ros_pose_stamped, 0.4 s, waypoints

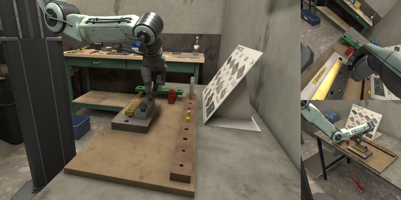R 411 405 97, 0 -1 -100, -79 61 -1, 17, tips 19 37 148, 31 73 150, 8 74 150, -13 49 74. Base. Camera 1065 107 321, -86 39 -33, 41 91 2
pose: {position: {x: 0.4109, y: 0.4047, z: 0.0974}, orientation: {x: 0.439, y: -0.898, z: 0.005, w: 0.001}}
gripper: {position: 0.0175}
thumb: {thumb_x: 0.0188, thumb_y: 0.0373, thumb_z: 0.1483}
index: {index_x: 0.0307, index_y: 0.0735, index_z: 0.1496}
middle: {middle_x: 0.0080, middle_y: 0.0743, middle_z: 0.1496}
ring: {ring_x: -0.0133, ring_y: 0.0487, ring_z: 0.0739}
base: {forward: 0.0000, left: 0.0000, turn_left: 0.000}

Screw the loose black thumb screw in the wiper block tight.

pose: {position: {x: 0.4107, y: 0.4054, z: 0.0973}, orientation: {x: 0.105, y: -0.994, z: -0.001, w: 0.001}}
gripper: {position: 0.0025}
thumb: {thumb_x: 0.0205, thumb_y: 0.0483, thumb_z: 0.1455}
index: {index_x: 0.0296, index_y: 0.0675, index_z: 0.1480}
middle: {middle_x: 0.0079, middle_y: 0.0694, middle_z: 0.1476}
ring: {ring_x: -0.0133, ring_y: 0.0499, ring_z: 0.0695}
base: {forward: 0.0001, left: 0.0000, turn_left: 0.000}
